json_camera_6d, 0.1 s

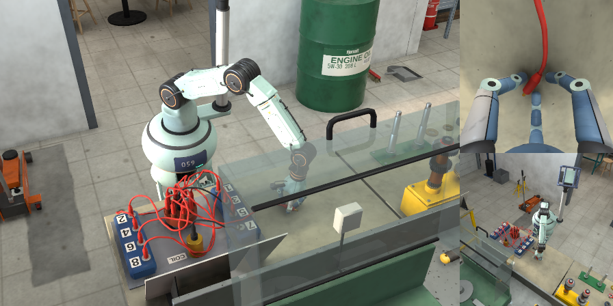R 227 202 1814, -12 78 62, 21 -59 78, 35, tips 0 -26 147, 22 13 147, -22 12 146. Base. Camera 1280, -3 -80 -60
{"arm": {"position": [0.227, 0.202, 1.814], "rotation": [-0.970, -0.227, 0.091, 0.211, -0.588, 0.781], "gripper": 0.035, "thumb": [0.000, -0.026, 0.147], "index": [0.022, 0.013, 0.147], "middle": [-0.022, 0.012, 0.146]}, "base": [0.000, 0.000, 0.000]}

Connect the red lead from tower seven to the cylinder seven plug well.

{"arm": {"position": [0.226, 0.205, 1.816], "rotation": [-0.968, -0.233, 0.090, 0.214, -0.588, 0.780], "gripper": 0.036, "thumb": [0.000, -0.026, 0.147], "index": [0.022, 0.013, 0.147], "middle": [-0.023, 0.013, 0.147]}, "base": [0.000, 0.000, 0.000]}
